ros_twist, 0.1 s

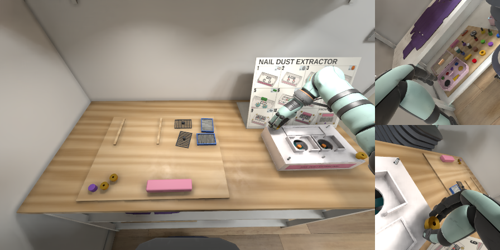R 545 -360 881, 0 1 -100, -31 95 1, 20, tips 13 22 105, 20 54 106, 6 54 106. L 70 331 469, 0 0 -100, -100 0 0, 81, tips 13 10 103, 18 -89 104, 3 -89 105. Base. Head 0 38. Camera 175 0 1309, 66 0 -75, 0 -100 0

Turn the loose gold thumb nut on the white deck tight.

right_twist: {linear: {x: 0.000, y: 0.000, z: -0.004}, angular: {x: 0.00, y: 0.01, z: -0.35}}
right_gripper: {position: 0.003}
right_thumb: {thumb_x: 0.000, thumb_y: 0.013, thumb_z: -0.010}
right_index: {index_x: 0.000, index_y: 0.000, index_z: 0.000}
right_middle: {middle_x: 0.000, middle_y: -0.007, middle_z: -0.011}
left_twist: {linear: {x: 0.000, y: 0.000, z: 0.000}, angular: {x: 0.00, y: 0.00, z: 0.00}}
left_gripper: {position: 0.081}
left_thumb: {thumb_x: 0.000, thumb_y: 0.000, thumb_z: 0.000}
left_index: {index_x: 0.000, index_y: 0.000, index_z: 0.000}
left_middle: {middle_x: 0.000, middle_y: 0.000, middle_z: 0.000}
cmd_vel: {linear: {x: 0.000, y: 0.000}, angular: {z: 0.00}}
head: {pan: 0.00, tilt: 0.00}
